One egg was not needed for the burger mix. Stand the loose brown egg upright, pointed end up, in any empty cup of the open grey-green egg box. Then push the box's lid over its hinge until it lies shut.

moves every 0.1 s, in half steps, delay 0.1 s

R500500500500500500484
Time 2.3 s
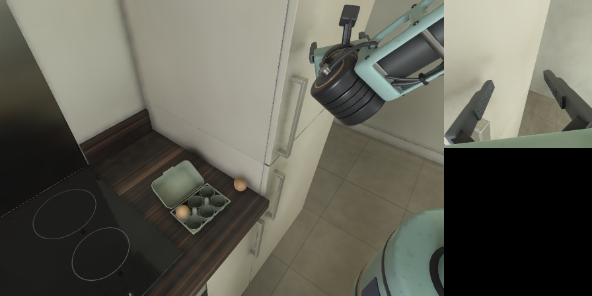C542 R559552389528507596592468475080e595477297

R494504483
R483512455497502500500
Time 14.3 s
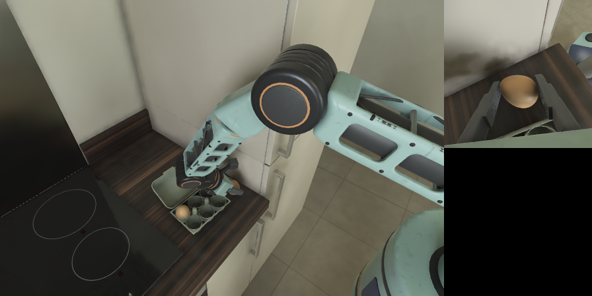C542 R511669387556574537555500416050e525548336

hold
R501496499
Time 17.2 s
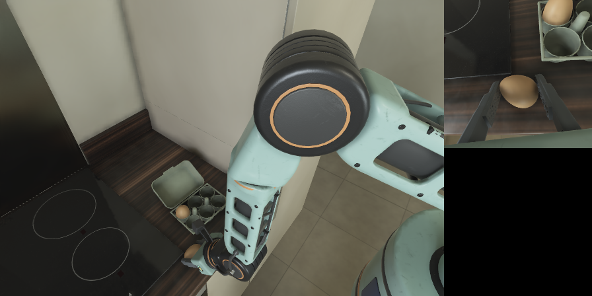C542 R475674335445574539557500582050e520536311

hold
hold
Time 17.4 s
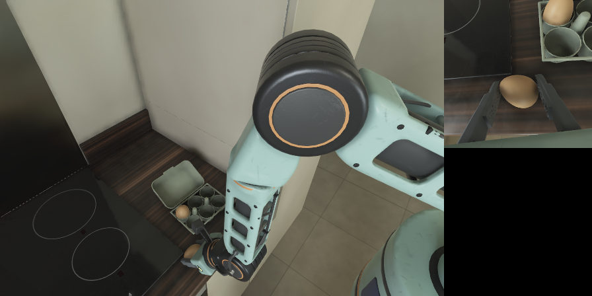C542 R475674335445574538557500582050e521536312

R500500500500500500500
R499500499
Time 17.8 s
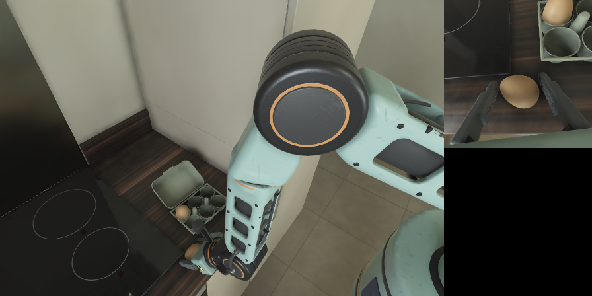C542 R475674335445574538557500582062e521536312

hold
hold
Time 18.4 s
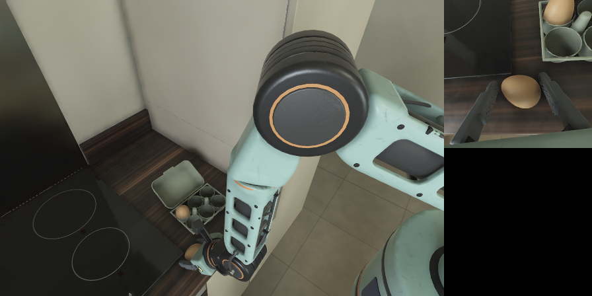C542 R474674334445574538557500582062e520536312

hold
hold
hold
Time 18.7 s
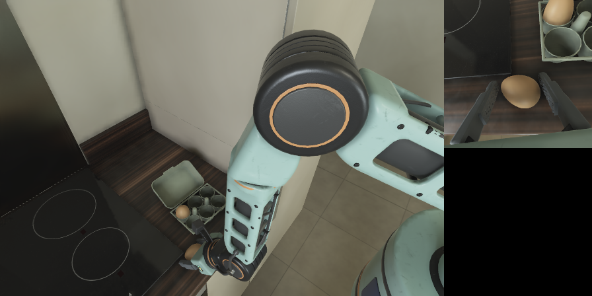C542 R475674335445574538557500582062e521536312

hold
R503486500500502500500
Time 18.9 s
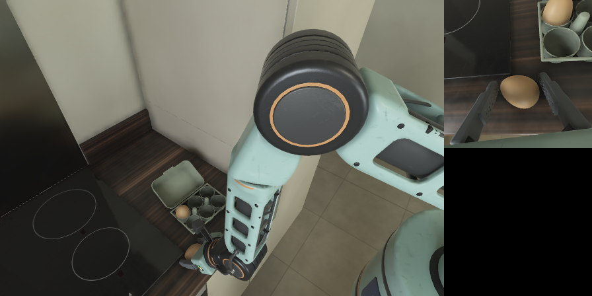C542 R475674335445574538557500582062e521536312

R503472500500506500500
R504458501499520501500
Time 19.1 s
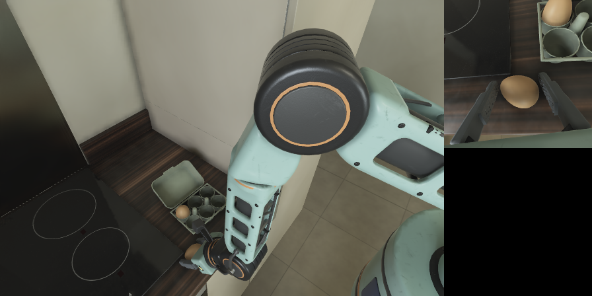C542 R475673335445574539557500582062e521535311

R507450504500536503500
R506452506499556504500
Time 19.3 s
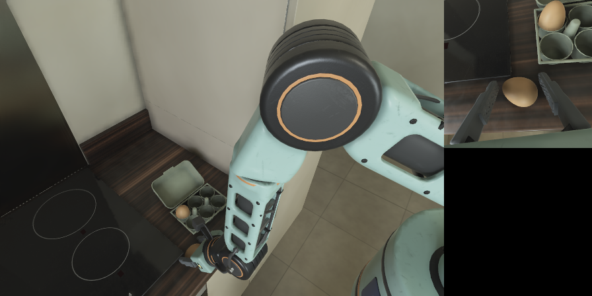C542 R475669335448574542563500578062e522531309

R508458506499570504500e498476392
R507468504500580506500e492492387
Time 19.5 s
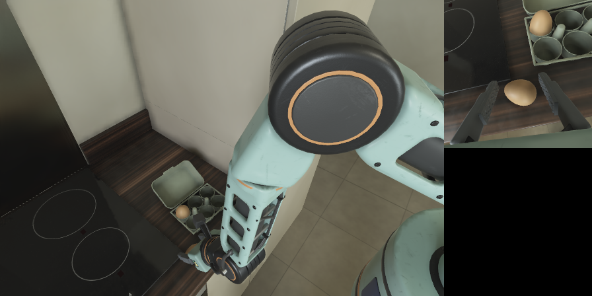C542 R476666336455574550575501566062e522529302

R506478500500584506500e491504419
R504484496500586506500e492514477
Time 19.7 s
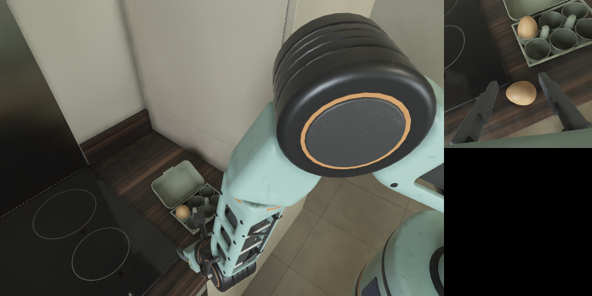C542 R476663336469573561590503543062e521529294

R506490497500590506500e489526514
R509494497501596504500e483538528
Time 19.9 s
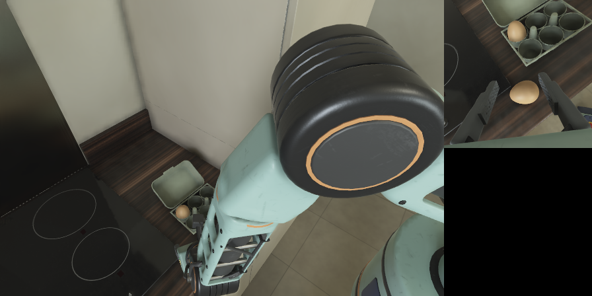C542 R476663336478572566596504527062e521530294

R511496494501602501500e476552521
R510496490503608500500
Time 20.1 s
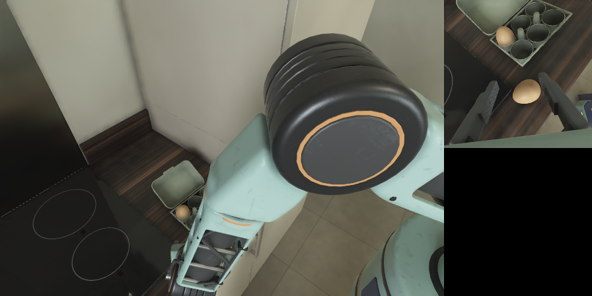C542 R477662336495571570600506501062e519533296

R510496487503608497500
R507498485503608494500
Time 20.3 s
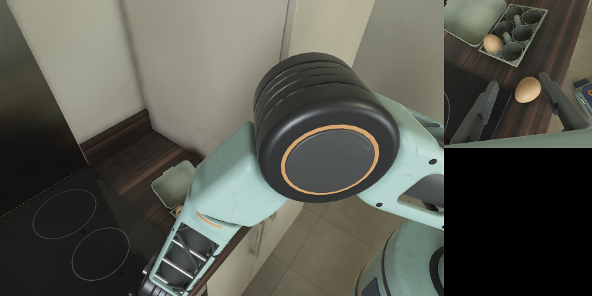C542 R477662336516571569596506472062e517539298

R507500485500606492500
R504502482499604490500
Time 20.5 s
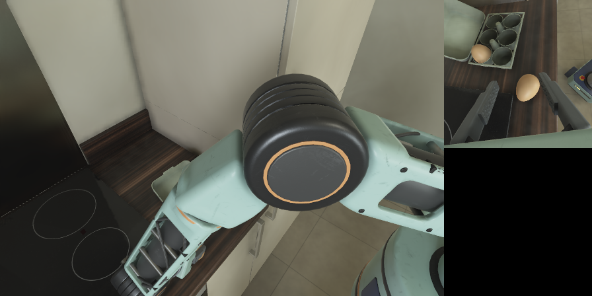C542 R478662335536570562584505446062e515546300

R504508484499598490500
R504514484497588491500
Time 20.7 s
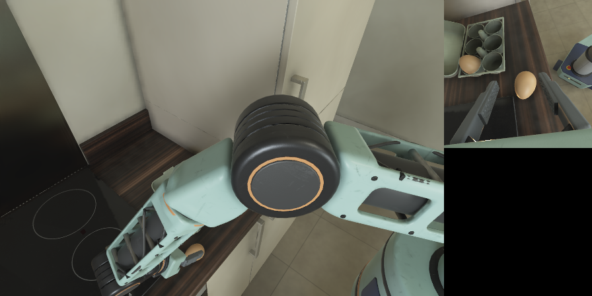C542 R478662333553569549566502425062e513554304

R506514489497562494500
hold
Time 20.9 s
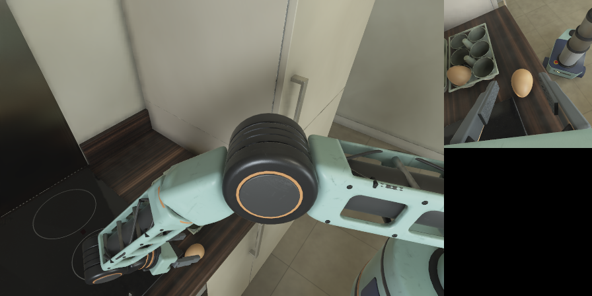C542 R478663332564568537549501413062e512562307

hold
hold
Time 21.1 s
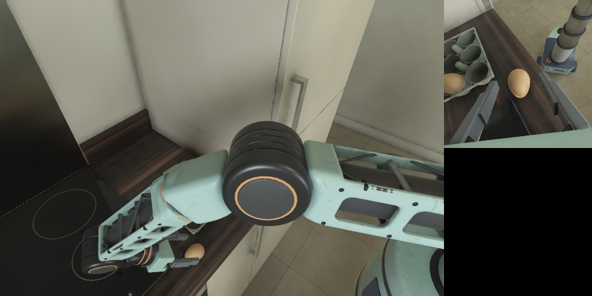C542 R478664332566568533544500410062e512563308

R500500503500502500500
hold
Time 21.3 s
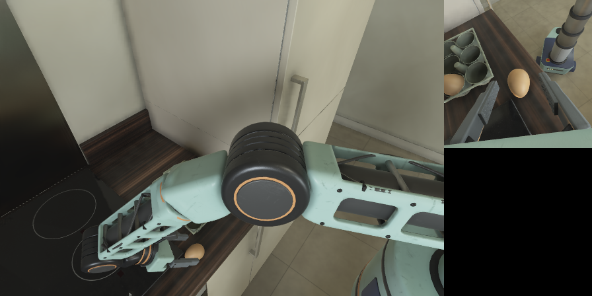C542 R478664332566568532544500410062e512564308

hold
hold
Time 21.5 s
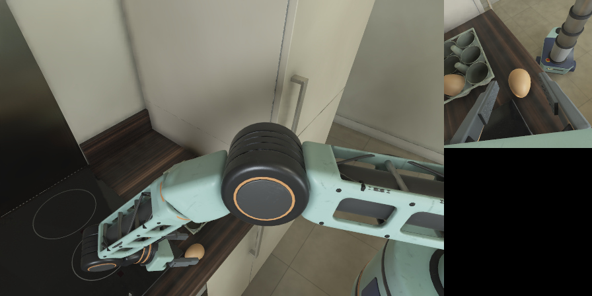C542 R478664332566568532543500410062e512564308

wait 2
R501500496
hold
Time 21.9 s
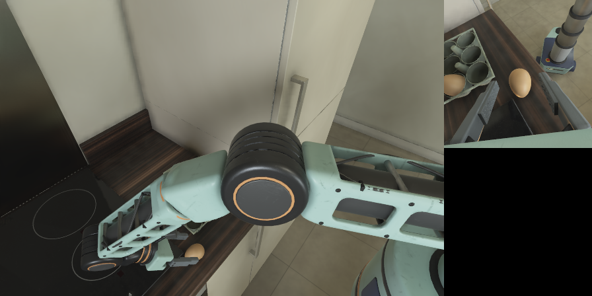C542 R478664332566568532543500410062e512564308

hold
R500498497
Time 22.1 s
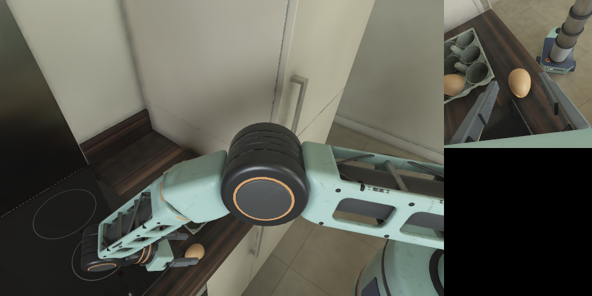C542 R478664332566568532544500410062e512564308

hold
hold
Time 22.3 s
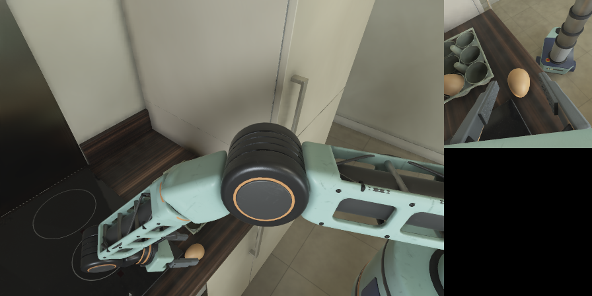C542 R478664332566568532544500410062e512564308

R504514501500500500492
R508530506
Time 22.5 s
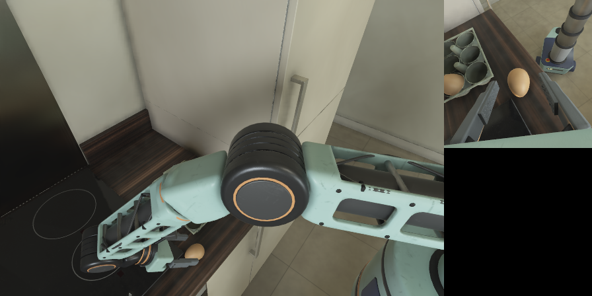C542 R478664332566568532544500410062e511564308

R514544509501498499500
R515546510
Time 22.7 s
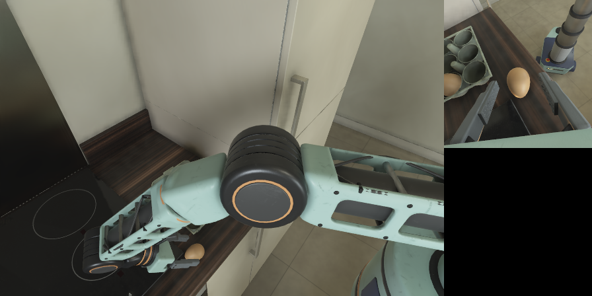C542 R479667333566568532544500410059e511566308

R513542507
R511534503
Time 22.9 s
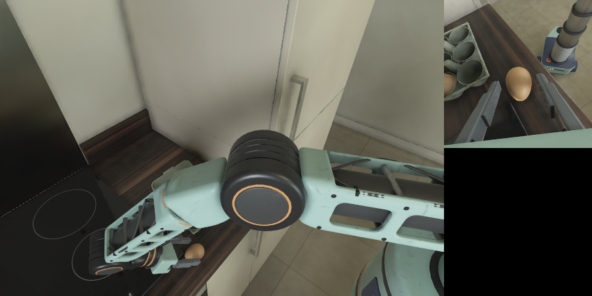C542 R480671333566567533544500410054e511569308

hold
hold
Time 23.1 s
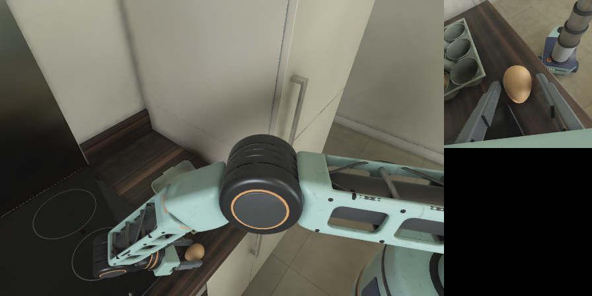C542 R481673333566567533544500410054e511570308

hold
hold
